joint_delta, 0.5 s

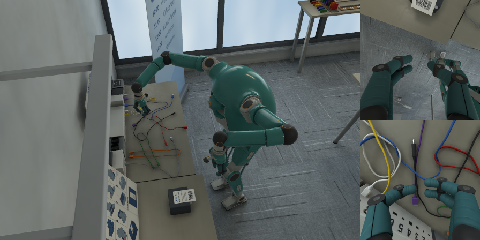R joints 84 73 -74 85 91 -77 -94, 534 -365 806, -3 -1 -100, -56 83 1, 14, tips 0 -15 128, 12 16 130, -12 16 130. L joints 84 115 -60 122 -68 82 -60, 361 405 985, 1 -5 -100, 1 -100 5, 30, tips 0 24 145, 12 -23 146, -12 -23 146. Torso joints 430. Base. Camera 884 1300 2312, -26 -68 -69, -92 39 -5

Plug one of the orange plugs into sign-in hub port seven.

R523433506430490489618495t500502500i500498500m500498500 L501501501500501500500499t500500500i500500500m500499500 B500500500
